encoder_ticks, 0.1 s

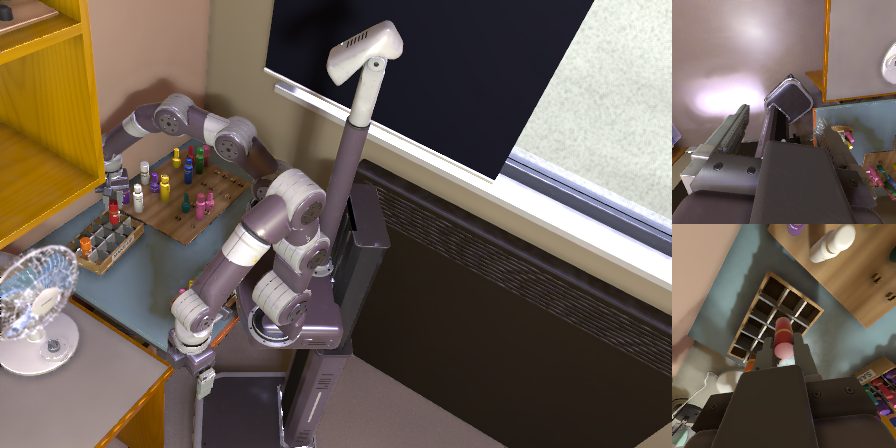R joints 21 49 23 67 -1 40 55, 515 -362 154, 0 -1 -100, -97 -26 0, 27. L joints 37 -9 14 132 0 42 -2, 252 332 355, 1 1 -100, 59 -81 0, 94. Torso joints 839. Base. Camera 247 931 1426, -24 -69 -69, -97 12 21
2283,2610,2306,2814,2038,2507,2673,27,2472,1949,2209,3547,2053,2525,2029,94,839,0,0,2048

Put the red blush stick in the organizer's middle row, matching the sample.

2278,2627,2302,2799,2040,2507,2748,21,2473,1949,2210,3548,2053,2525,2028,94,839,0,0,2048
